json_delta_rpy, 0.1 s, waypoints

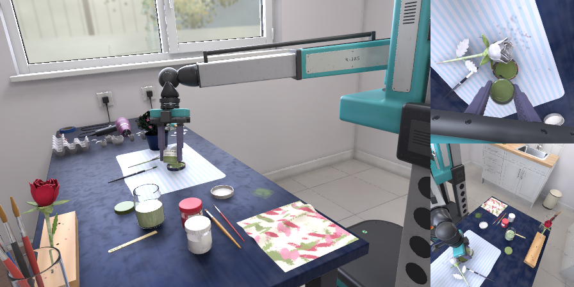R 328 789 51, -20 16 -97, -62 -79 0, 50. Camera -620 1025 410, 87 -37 -32, -41 -91 -8

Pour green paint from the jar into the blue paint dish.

{"arm": {"position": {"x": -0.4, "y": 0.3, "z": 0.7}, "rotation": {"roll": -0.4, "pitch": -0.4, "yaw": 0.1}, "grip": 0.35}}
